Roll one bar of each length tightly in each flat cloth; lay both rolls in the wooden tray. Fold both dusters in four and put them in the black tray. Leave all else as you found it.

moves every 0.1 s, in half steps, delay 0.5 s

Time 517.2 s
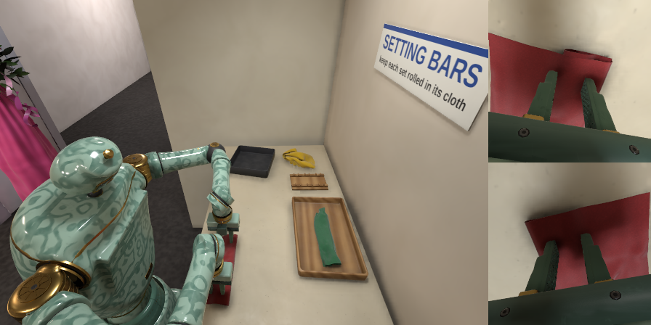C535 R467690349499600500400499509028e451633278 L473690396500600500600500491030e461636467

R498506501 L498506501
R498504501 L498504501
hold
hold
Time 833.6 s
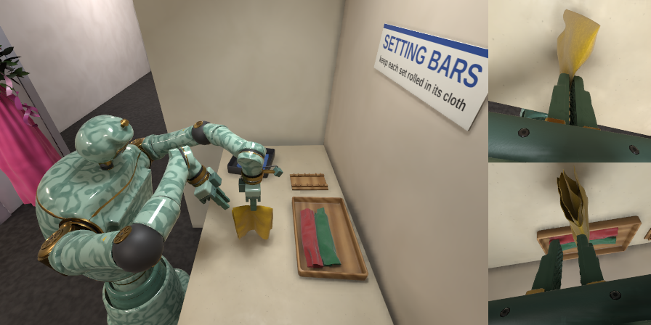C535 R478641392552586500495503600019e441599318 L500650400500600501498501400004e456604456

R494506404495490514503
R494506404497490514500
R494506404497490514500
R494506402497490516500
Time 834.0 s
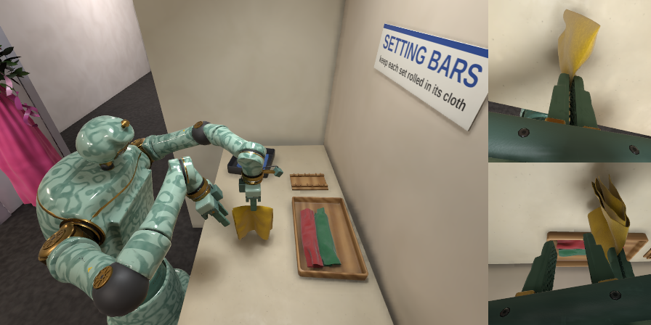C535 R478641376545589503480507598033e437605305 L500651400500600501498501400004e456604456

R494506404495490516500
R496504434497494510500
R498502476498498504503
R500500498
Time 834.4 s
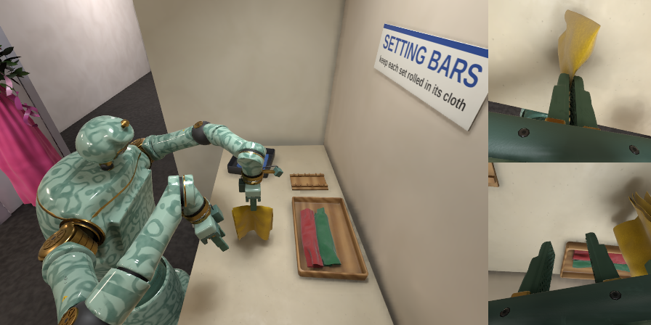C535 R477642356535593503471508595038e427610292 L500650400500600501498501400004e456604456

hold
hold
hold
hold
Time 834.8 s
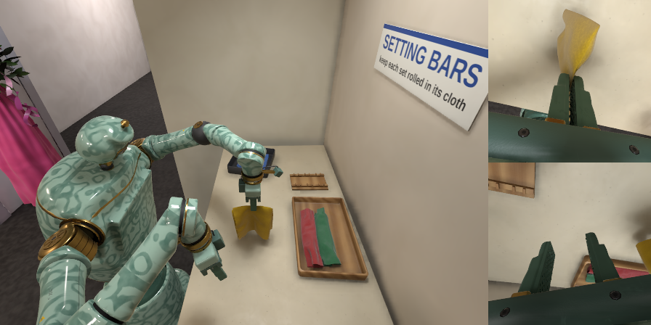C535 R476644338526597504464506593038e418615284 L500650399500600501498501400004e456604456

hold
hold
hold
L506496532498492498500
